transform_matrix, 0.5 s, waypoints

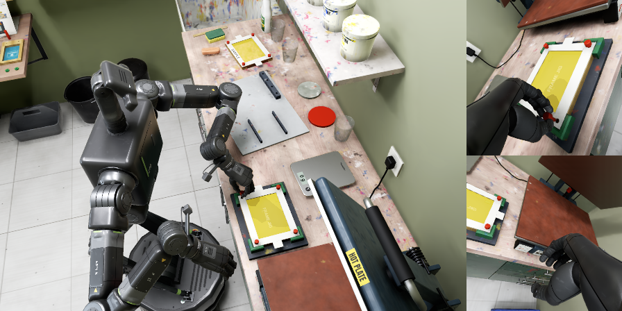R 341 -343 202, 0 0 -100, 100 0 0, 38, tips 15 20 124, 21 74 125, 4 74 126, -12 74 122, -28 76 109. L 377 -1 81, 0 0 -100, -96 28 0, 7, tips 15 -36 124, 24 -57 125, 6 -59 125, -11 -43 56, -22 -42 51. Base. Camera 494 -835 1383, -10 61 -79, 99 10 -5
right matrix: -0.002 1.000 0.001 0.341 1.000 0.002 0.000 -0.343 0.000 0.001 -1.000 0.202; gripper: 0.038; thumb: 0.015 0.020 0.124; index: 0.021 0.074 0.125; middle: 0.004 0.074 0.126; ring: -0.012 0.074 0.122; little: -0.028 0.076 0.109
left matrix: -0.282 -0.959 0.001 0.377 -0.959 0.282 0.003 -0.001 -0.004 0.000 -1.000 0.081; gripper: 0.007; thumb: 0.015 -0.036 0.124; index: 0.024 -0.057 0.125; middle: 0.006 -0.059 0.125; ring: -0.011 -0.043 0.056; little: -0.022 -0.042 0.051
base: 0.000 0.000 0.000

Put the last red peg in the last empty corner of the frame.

right index: 0.021 0.073 0.125; middle: 0.004 0.073 0.125; ring: -0.012 0.075 0.122
left matrix: -0.282 -0.959 0.002 0.377 -0.959 0.282 0.003 -0.001 -0.003 -0.001 -1.000 0.068; gripper: 0.000; thumb: 0.017 -0.051 0.119; index: 0.022 -0.048 0.122; middle: 0.006 -0.052 0.122
